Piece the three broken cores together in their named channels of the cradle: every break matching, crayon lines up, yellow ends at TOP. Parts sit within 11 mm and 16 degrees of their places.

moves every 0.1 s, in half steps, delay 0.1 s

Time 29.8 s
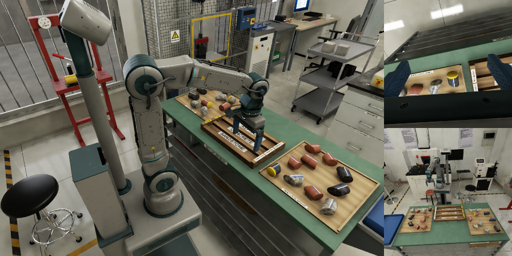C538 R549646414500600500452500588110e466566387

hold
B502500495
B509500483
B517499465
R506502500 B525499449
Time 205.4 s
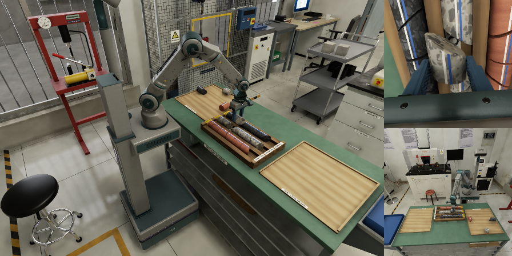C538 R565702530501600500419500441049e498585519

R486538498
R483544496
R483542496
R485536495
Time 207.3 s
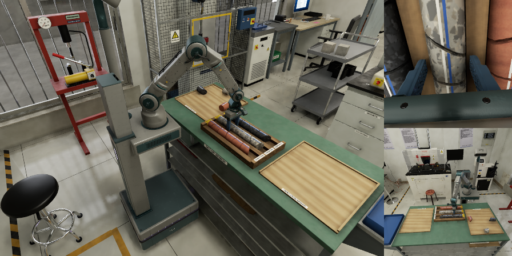C538 R559716529500600500419500441060e503589519

R494450513
R486458535
R479474561500502500508
R469488592
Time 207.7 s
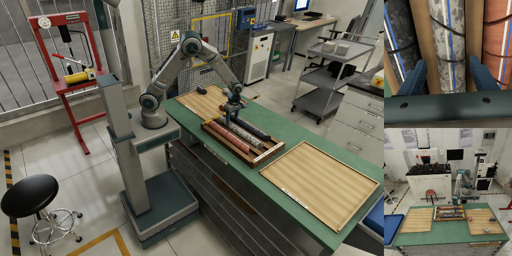C538 R557707534501600500419501441060e497584521

R460496611500504500500
R457500621
R457502624502504501500
R456502625
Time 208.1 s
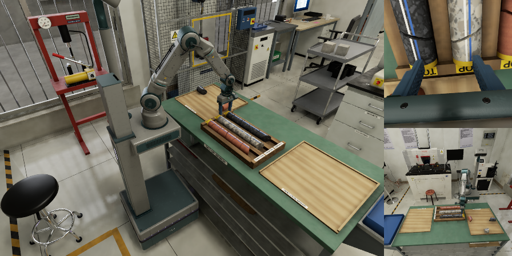C538 R549706559501600500418501443068e494582532

R456500625500504500500
R456500625
R456502625500502500500
R457502624502504501500
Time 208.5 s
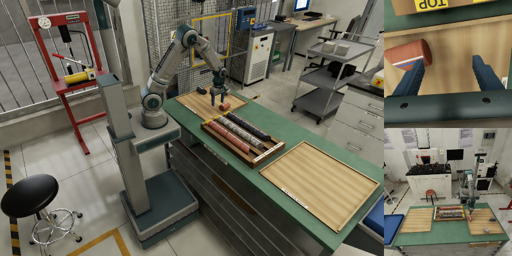C538 R539706586501600500416500445068e492583546

R457502624502504501500
R457502624
R457502624500502500500e486524575
R457502624500504500500
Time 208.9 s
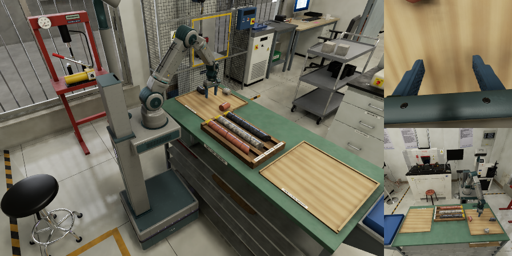C538 R530707614500600500415500447068e490587560

R456502625501504498500
R458502622503504500500
R458502617502504501500
R464502601
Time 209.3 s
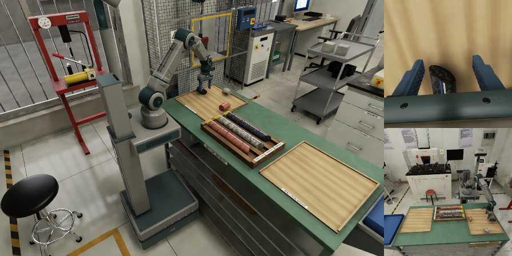C538 R520707641500600500413500450068e487594576

R472502579500502500500
R481500553
R490500531
R495500515
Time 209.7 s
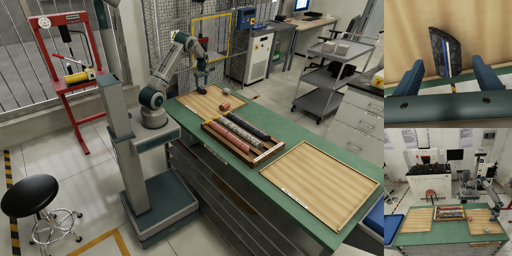C538 R515708656500600499413499451068e485601587

hold
R500500500
hold
R500502500
R499508502
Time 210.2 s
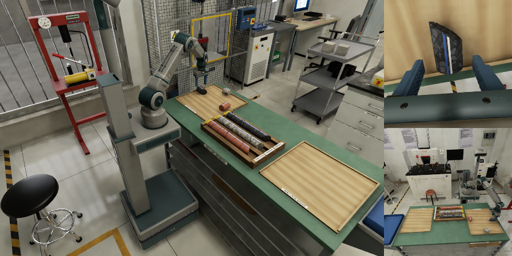C538 R514708657500600500413500451068e485602588

R497516503501500498500
R498528506
R497538503
R500538503
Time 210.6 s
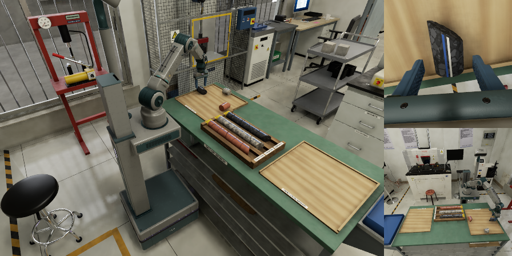C538 R514712658500600500413500451068e485604589

R502530501
R500520500
R500512500
hold
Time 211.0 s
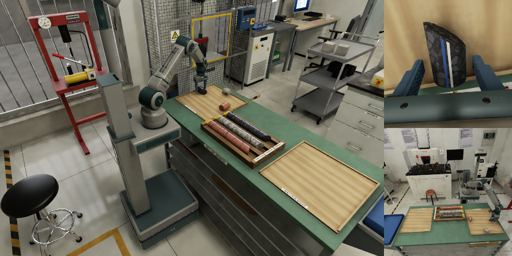C538 R514718658500600500413500451068e486607591

hold
hold
R501500498500500500470
hold
hold
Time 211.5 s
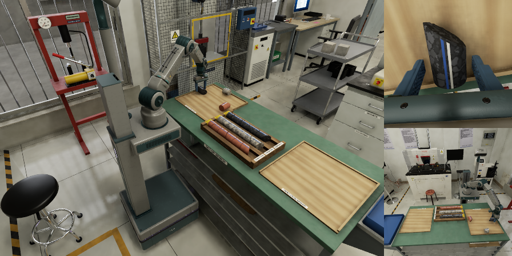C538 R514719658500600500413500451051e486608592

hold
R500492500
R501478498
R505456488502504501500
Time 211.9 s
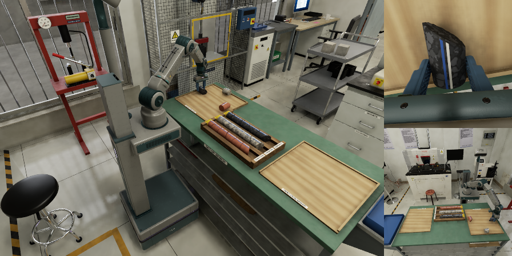C538 R514718658500600500413500451049e486607591

R513434472502514501500
R527426447500526500500
R544438421500540500500
R556460401500552500500
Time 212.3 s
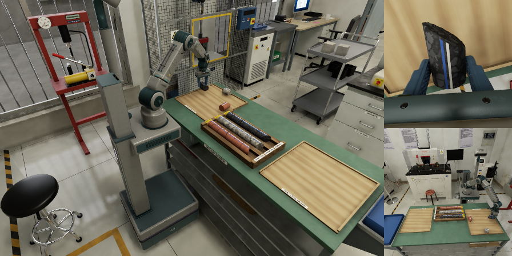C538 R518705650500600501407500464049e485599584

R563480386500558500500
R565492381499560502500
R566498383499560502500
R566500383500560500500
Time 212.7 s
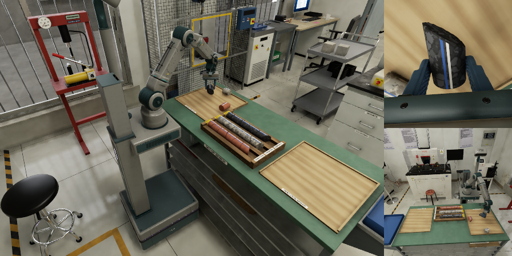C538 R532701625500600501400500508049e486590572

R566498383500560500500
R565498381499560502500
R566498383499562502500
R566500383500562500500
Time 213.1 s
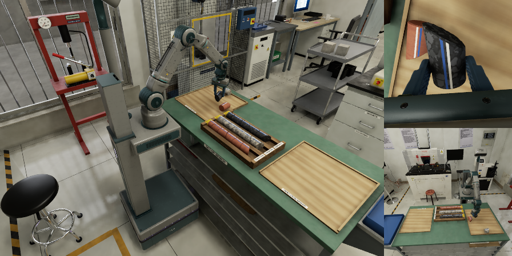C538 R547701600500600501414499552049e489586562

R566498383500560500500
R565498381500560500500
R566498383499560502500
R566498383499560502500
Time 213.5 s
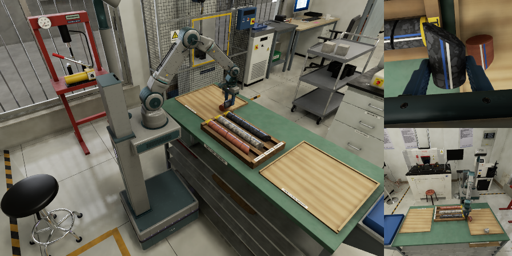C538 R561701574500600501447499585049e494587554

R567498381498562499500
R566498380498562499500e536524476
R566498383500560500500
R565500384500560500500
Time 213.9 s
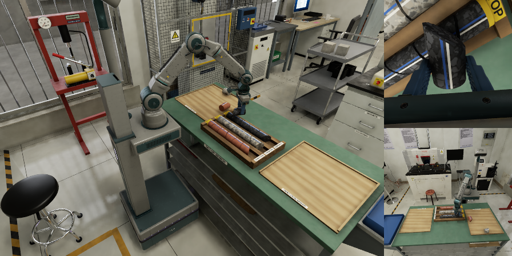C538 R576701548500600500491500600049e502591547

R565498381500560500500
R565498381500560500500
R567498381500562500500
R566498383500560500500
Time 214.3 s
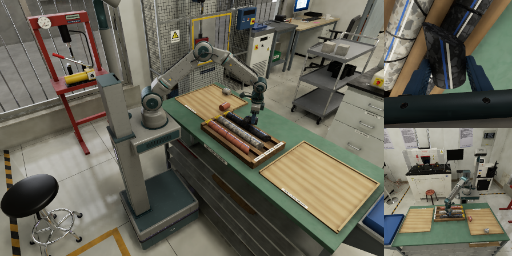C538 R590701522500600501536500593049e512599539

R563498386498558499500
R556498398498554499500
R547498414500544500500
R536498436500532500500
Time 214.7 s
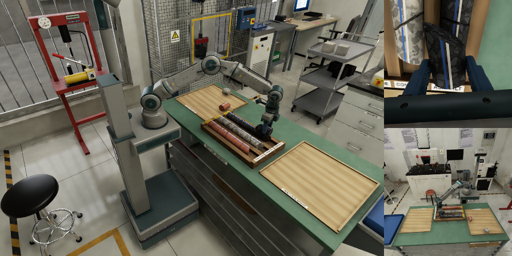C538 R603701498500600500572500570049e523614528

R522498459498522499500
R511498481498512499500
R502498494
hold
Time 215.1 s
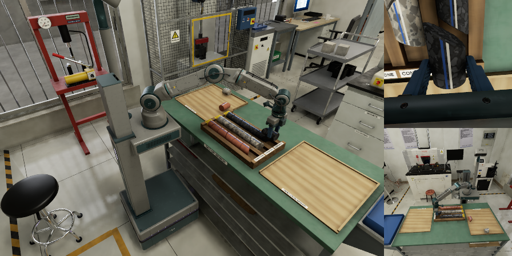C538 R608702491500600500581500559049e527622521

hold
hold
R502504501
R503514503
R506526502
